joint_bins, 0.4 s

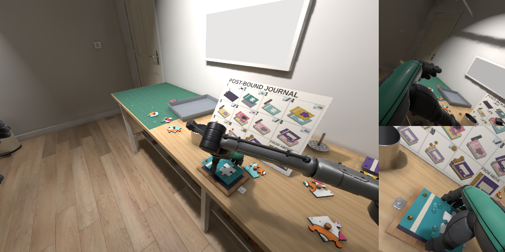R joints 91 20 -84 90 41 -99 110, 605 -41 43, 7 9 -99, 74 -67 -1, 85, tips 16 -2 125, 21 99 126, 4 97 125, -13 97 122, -28 95 107. L joints -10 12 70 140 104 -56 26, 364 393 286, 69 -71 -14, -69 -60 -41, 96, tips 15 12 123, 21 -106 124, 4 -106 125, -13 -107 122, -28 -104 102. Torso joints 151. Base. Head 8 17. Camera 206 13 451, 85 13 -52, 13 -99 -3

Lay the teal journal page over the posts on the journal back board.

128 128 122 126 129 133 131 187 128 128 128 128 128 128 128 128 128 128 128 128 128 128 128 128 128 127 128 128 128 128 255 128 128 128 128 128 128 128 128 128 128 128 128 128 128 128 128 128 128 128 128 128
